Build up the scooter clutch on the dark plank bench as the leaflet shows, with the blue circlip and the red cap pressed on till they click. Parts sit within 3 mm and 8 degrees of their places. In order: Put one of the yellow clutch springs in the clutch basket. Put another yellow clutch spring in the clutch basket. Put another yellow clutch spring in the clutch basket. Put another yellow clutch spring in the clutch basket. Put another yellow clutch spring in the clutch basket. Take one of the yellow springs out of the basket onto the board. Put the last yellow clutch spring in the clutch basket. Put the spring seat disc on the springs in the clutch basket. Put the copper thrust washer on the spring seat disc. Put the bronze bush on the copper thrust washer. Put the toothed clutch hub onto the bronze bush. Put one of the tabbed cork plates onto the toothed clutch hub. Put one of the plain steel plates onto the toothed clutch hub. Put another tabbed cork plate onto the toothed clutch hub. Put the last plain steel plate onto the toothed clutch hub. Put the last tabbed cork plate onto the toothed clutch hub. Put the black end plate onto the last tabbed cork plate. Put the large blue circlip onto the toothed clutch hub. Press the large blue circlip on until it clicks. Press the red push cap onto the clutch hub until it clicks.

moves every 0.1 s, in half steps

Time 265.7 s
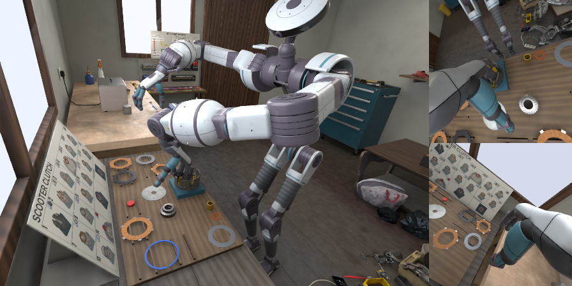C526 R427590531500600500415500447086t522505653i530611655m506612654e481530657 L468637440473593474434462435085t521514652i522371652m509446593e550544382

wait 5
Li500502500
Li500503501
Li500504501
Li500505502
Li500506502
Li500507502
Li500507501
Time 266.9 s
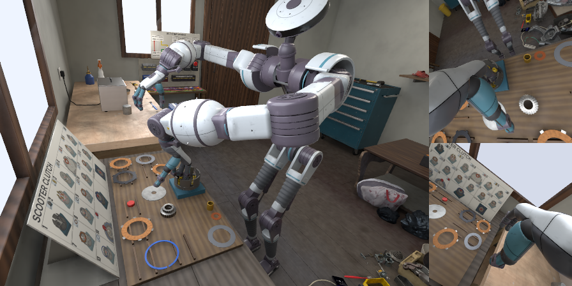C526 R428590531500600500415500447086t522505653i530611655m506612654e481530657 L468637441473593474434462435083t521514652i522376654m509446593e550544382

L497502499i499505501
hold
Li499503501
Li499504501
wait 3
Li499503500
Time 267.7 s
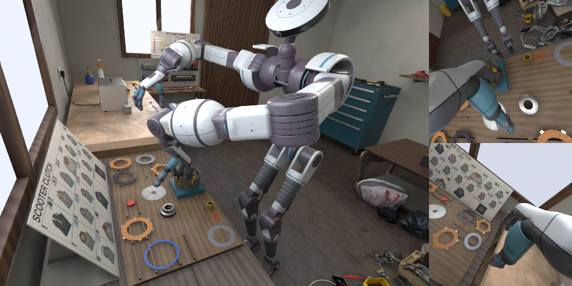C526 R428590531500600500415500447086t522505653i530611655m506612654e481530657 L468637440473593474434463435081t521514652i522379655m509446593e550544382

hold
Li499502500
hold
Li500503501
hold
Li500504501
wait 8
Li501503501
hold
hold
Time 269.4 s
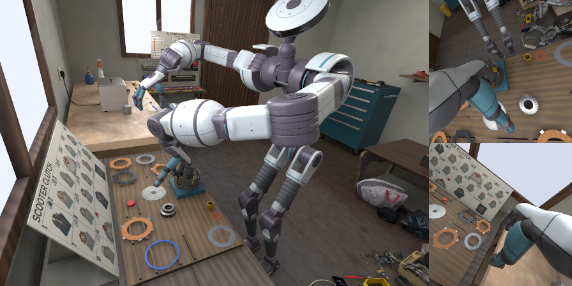C526 R428590531500600500415500447086t522505653i530611655m506612654e481530657 L468637441473593474434463435081t521514652i522379655m509446593e550544382

hold
Li500502500
hold
hold
hold
hold
hold
Li501503501
hold
hold
Li501504501
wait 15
Li500503500
hold
Li500503501
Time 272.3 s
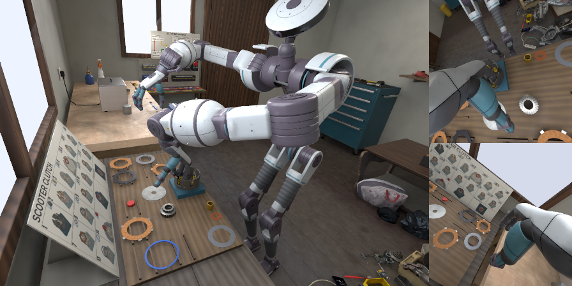C526 R428590531500600500415500447086t522505653i530611655m506612654e481530657 L468637441473593474434463435081t521514652i522379655m509446593e550544382

Li500504501
hold
hold
Li501505501
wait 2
Li501505501
hold
Li500506501
hold
Li500507502
Li501507502
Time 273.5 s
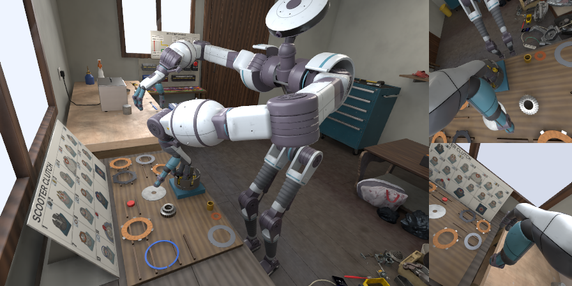C526 R428590531500600500415500447086t522505653i530611655m506612654e481530657 L468637441473593474434463435081t521514652i522380655m509446593e550544382

hold
hold
Li501506501
Li501505501
hold
Li501504501
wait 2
Li500504500
Li500503500
hold
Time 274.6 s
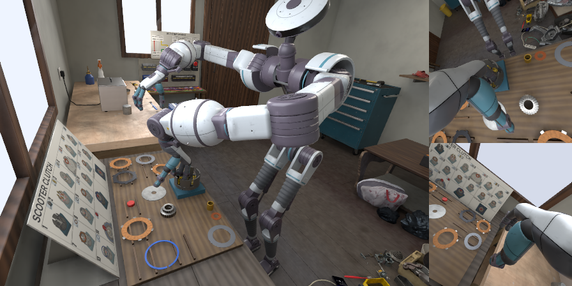C526 R428590531500600500415500447086t522505653i530611655m506612654e481530657 L468637441473593474434463435081t521514652i522380655m509446593e550544382

Li501504501
hold
Li501505501
Li501506501
Li501506502
Li501507502
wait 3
Li500506501
Li500505501
hold
hold
Li501504501
hold
hold
Li501503500
hold
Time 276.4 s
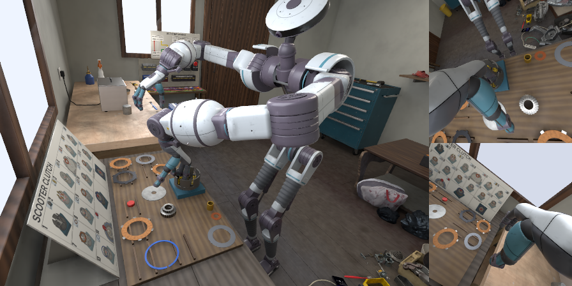C526 R428590531500600500415500447086t522505653i530611655m506612654e481530657 L468637441473593474434463435081t521514652i522380655m509446593e550544382

hold
hold
Li500504501
Li500505501
Li500506502
Li501507502
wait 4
Li501505501
hold
hold
Li500504501
hold
hold
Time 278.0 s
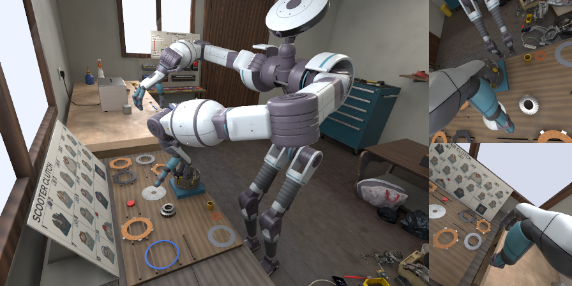C526 R428590531500600500415500447086t522505653i530611655m506612654e481530657 L468637441473593474434463435081t521514652i522380655m509446593e550544382

hold
Li501503500
hold
Li501502500
hold
Li500503501
Li500504501
Li500505501
Li501505501
Li501505501
Li501506501
hold
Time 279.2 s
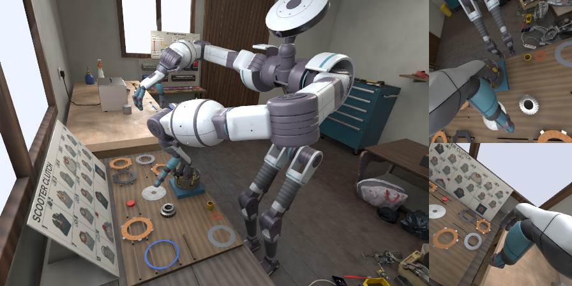C526 R428590531500600500415500447086t522505653i530611655m506612654e481530657 L468637441473593474434463435081t521514652i522380655m509446593e550544382

Li501506502
hold
L500498500i501506501
L500496500i501505501
L500494500
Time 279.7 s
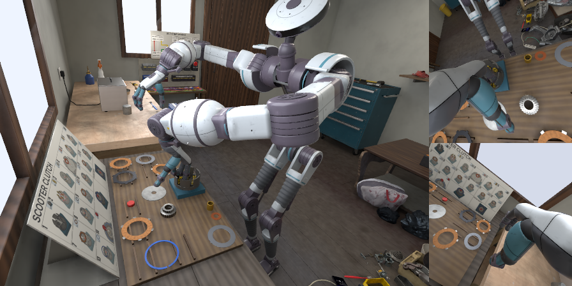C526 R428590531500600500415500447086t522505653i530611655m506612654e481530657 L468637441473593474434462435080t521514652i522382656m509446593e550544382

L501490502i500503501
L501480504
L501470504i500502500
L501458504i500501500
L501450504i500499499e505470496
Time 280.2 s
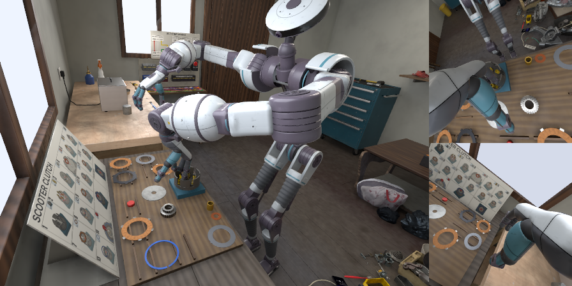C526 R427590531500600500415500447086t522505653i530611655m506612654e481530657 L469631442473592473434462435079t521514652i522383656m509446593e551541381

L501446502i500496499e502466499
L500452500i499489498
L500472500i499489498
hold
Li500497499
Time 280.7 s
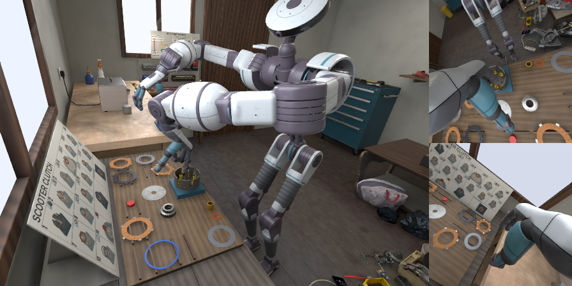C526 R428590531500600500415500447086t522505653i530611655m506612654e481530657 L469622442473592473434462435085t521514652i521372653m509446593e552536381

hold
hold
hold
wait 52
L500498500502492499500
L501496502506484498500t500498501i500501500
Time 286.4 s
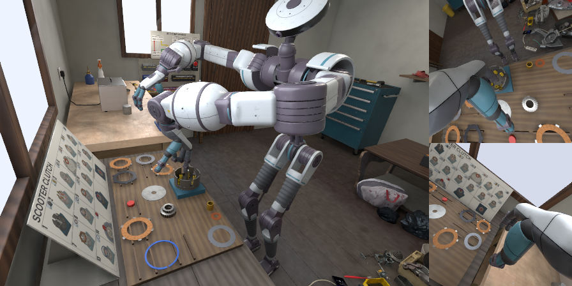C526 R427590531500600500415500447086t522505653i530611655m506612654e481530657 L469622442474593473436463433085t521514652i522372653m509446593e552536381

L501494504508476499500
L502494506510470498500t500495501i500501500
L502494506512466498500t500499500i499501500e515504490
L502494506512464498500t500497501i499503500m500500498
L502492506512464498500i500498499m500500499
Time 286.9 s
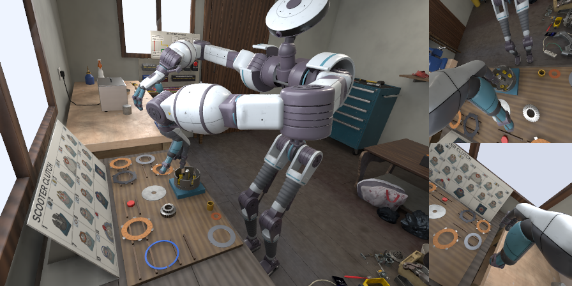C526 R427590531500600500415500447086t522505653i530611655m506612654e481530657 L470620443483596476457471415075t521509653i521383656m509445592e555537379

L504494505512464498500t500495501i500499499m500500501
L504494505512464498500i500497498m500500501
L504494505513464500500i500497498e528504483
L504494505513464500500t500497499i500496498
L502494506515464499500t500496500i500497498
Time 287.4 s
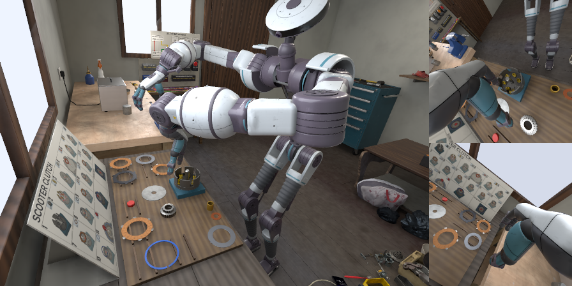C526 R427590531500600500415500447086t522505653i530611655m506612654e481530657 L471618445491598481483480404068t521504654i522386657m509446593e561539375

L502496506514464497500i500494498
L501496504512464498500t500496500i500490498e529504485
L501496504512464498500
L503496503513464500500t500496500i500492498
L503496503513464500500t500497500e533502485
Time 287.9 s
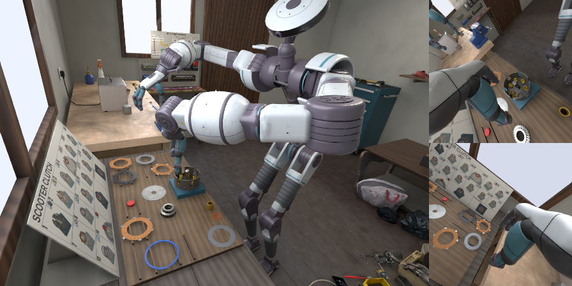C526 R427590531500600500415500447086t522505653i530611655m506612654e481530657 L472617447499600491518491402065t522498654i522379655m509446593e568541371

L503498503513464500500t500495499
L501498504511464502500t500493499
L504502505511464507500t500491500
L501502504508464510500t500499500i500501500e544494481
L503502503508464510500t500499500i500502500m500500497
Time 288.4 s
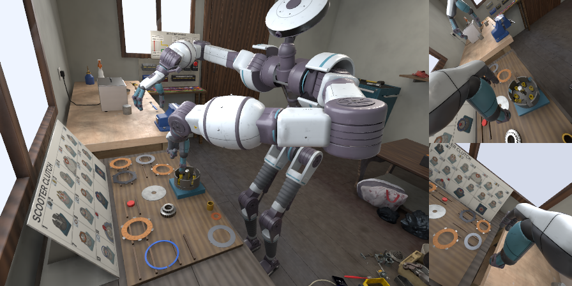C526 R427590531500600500415500447086t522505653i530611655m506612654e481530657 L472617448497600499548500412056t522490653i522382656m509446593e577541368

L504502505509464512500t500499500i500499499m499500500
L504502505509464512500t500494500i500499498m500500501
L504504505507464512500t499491500i499501498e533484490
L501504504507464512500t500496500i500505498
L502504506507464512500t500497500i500507499
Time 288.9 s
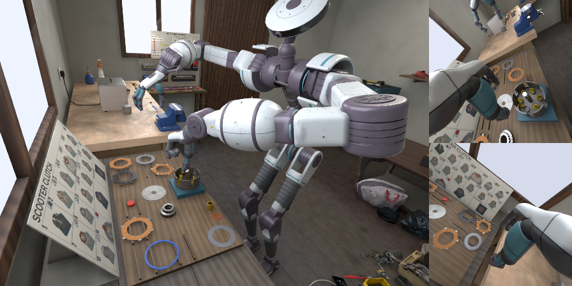C526 R427590531500600500415500447086t522505653i530611655m506612654e481531657 L472618449488599503573511433046t521483653i522388655m509445593e586538365

L502506506508464510500t500498500i500508500
L502506506509464512500i500510500
L502506506507464512500t500498500i500511500e528554496
L502508506507464512500t500501500i499500500
L500506506507464512500t500497500i500501500m500500498
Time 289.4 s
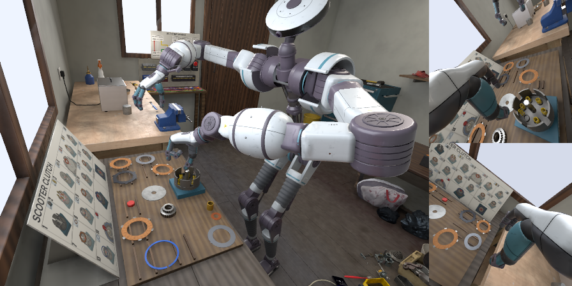C526 R428590531500600500415500447086t522505653i530611655m506612654e481530657 L472619450477597505589523460040t521482653i521398655m509445593e593547363

L502512506506464511500t500501500i500502500m500500499
L500508504506464511500t500498500i500505500m500501500
L500508504507462512500i500505500m500500501
L500510504507464512500t500497500i500502500m500500499e503566514
L502524506504472509500t500497500i500502500m500500497
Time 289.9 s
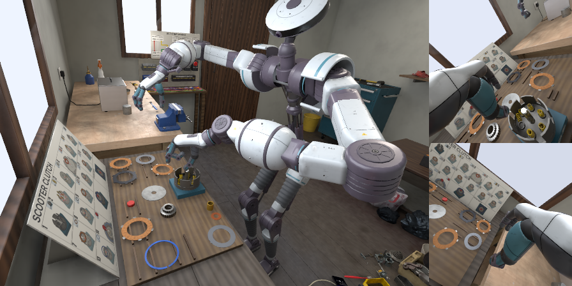C526 R428590531500600500415500447086t522505653i530611655m506612654e481530657 L472621451467595503594533491034t521479653i521403655m509446592e596566365

L500536504502480506500t500501500m500500501
L500544504t500501500m500500502
L498538501499496503500
L500522500
hold
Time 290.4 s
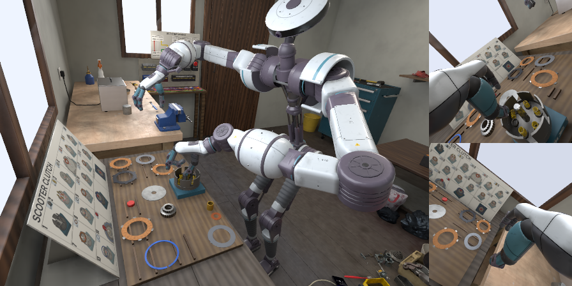C526 R427590531500600500415500447086t522505653i530611655m506612654e481530657 L472629452465594501594535497034t521479653i521404655m509446593e597575368

hold
hold
L500502500
hold
L500502500499498498500
L497506499499490492500
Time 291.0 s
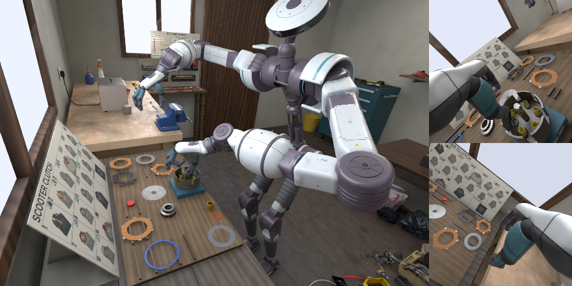C526 R428590531500600500415500447086t522505653i530611655m506612654e481530657 L472629452466594500594534498034t521479653i521404655m509446593e596575368

L497510499501482487500e464498507
L495516498502476482500
L496522495500476483500
L497526497500484489500
L502528499
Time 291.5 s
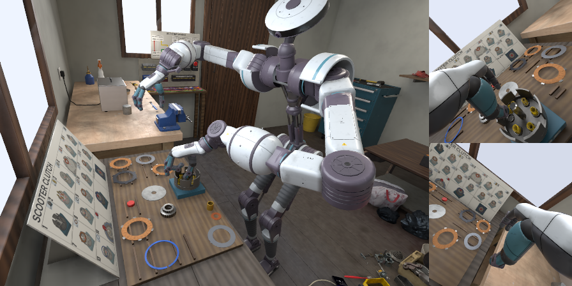C526 R427590531500600500415500447086t522505653i530611655m506612654e481531657 L471634451478597497596523514034t521479653i521404655m509446593e588577370

L502528499
L502524499
L500518500
L500514500
hold
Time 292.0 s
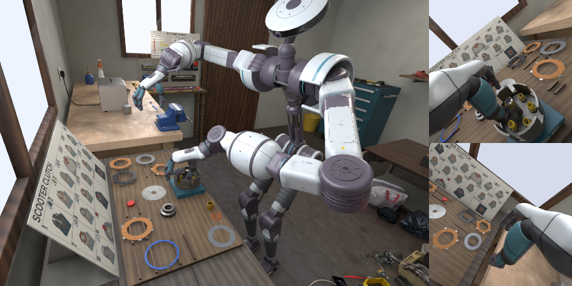C526 R427590531500600500415500447086t522505653i530611655m506612654e481531657 L472640451478597497596522514034t521479653i521404655m509446593e589580371

L500504500
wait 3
L502502499
L501504497
L501504497
L499504498e497494499
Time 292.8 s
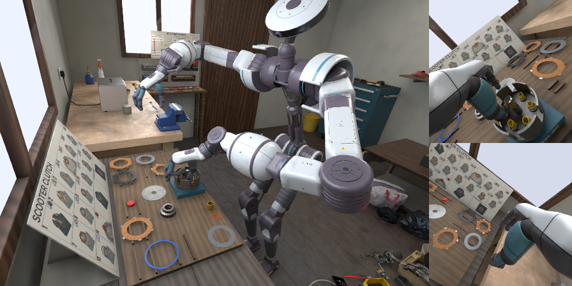C526 R427590531500600500415500447086t522505653i530611655m506612654e481531657 L472640451478597497596522514034t521479653i521404655m509446593e589581371

L500500500t500501500e500500500
hold
hold
hold
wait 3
L502500499
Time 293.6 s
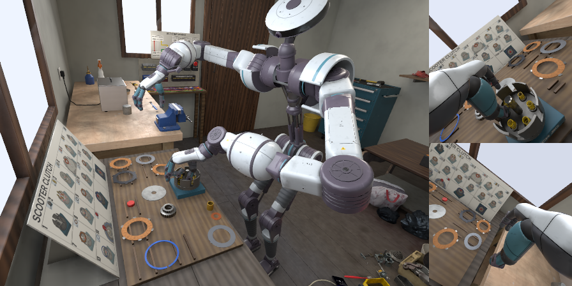C526 R427590531500600500415500447086t522505653i530611655m506612654e481531657 L472640451478597497596522514034t522480653i521404655m509446593e589581371

L502498499498500501500
L501498497
L499500498
L499502496
L499504498
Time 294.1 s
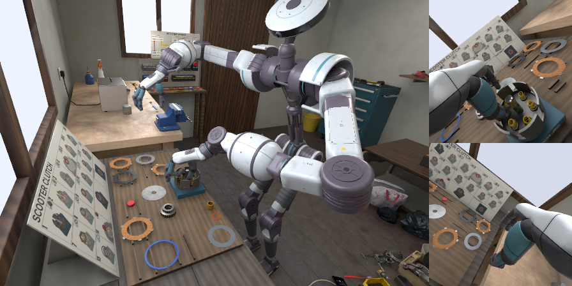C526 R427590531500600500415500447086t522505653i530611655m506612654e481531657 L472640450478597496596523514035t521480653i521404655m509446593e589581371

hold
L500502500
L500502500
hold
L500502500
L500502500
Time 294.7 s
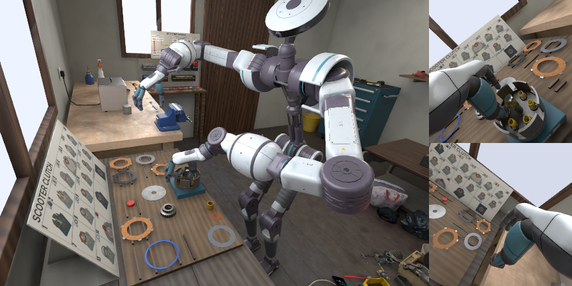C526 R427590531500600500415500447086t522505653i530611655m506612654e481531657 L472641450478597496596523514035t521480653i521404655m509446593e590581371

L500504500
hold
L500500500
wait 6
L498500501502502499500
L496500501
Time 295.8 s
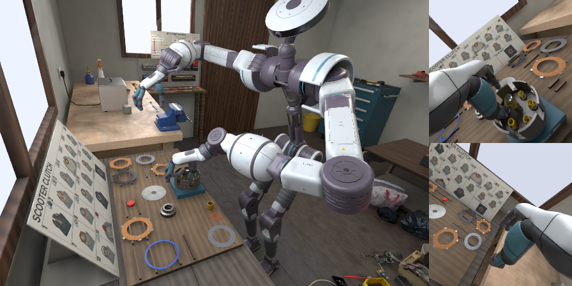C526 R427590531500600500415500447086t522505653i530611655m506612654e481531657 L472641450478597497596523514034t521479653i521404655m509446593e590581371

hold
L498502501
L498502501
L498502501
L498500501
hold
